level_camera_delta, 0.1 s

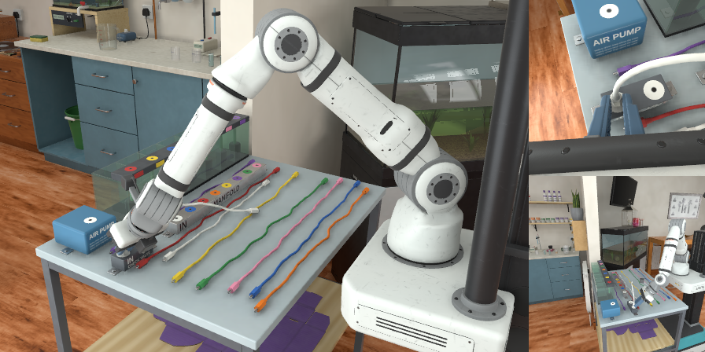R -291 620 967, -47 75 47, 70 0 71, 14. Camera 671, 1 42 91, 100 -2 0

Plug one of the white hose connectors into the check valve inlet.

R500508502500500499486
